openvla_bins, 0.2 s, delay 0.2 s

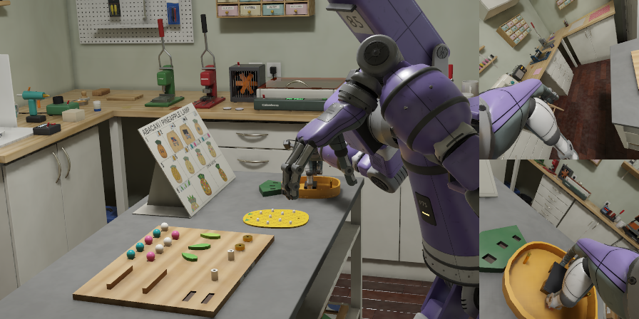R 228 78 2299, 3 96 28, 15 -28 95, 37, tips 15 12 124, 15 83 125, 6 44 63, -11 43 56. L 132 40 1174, 4 96 26, 93 -13 35, 96, tips 15 12 123, 21 -106 124, 4 -106 125, -13 -107 122. Base. Camera 1569, -4 -96 -26

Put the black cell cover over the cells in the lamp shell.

128 121 126 128 128 128 62 126 112 130 126 144 131 128 128 128 128 128 128 128 128 128 128 128 128 255 128 128 128 128 128 128 128 128 128 128 128 128 128 128 128
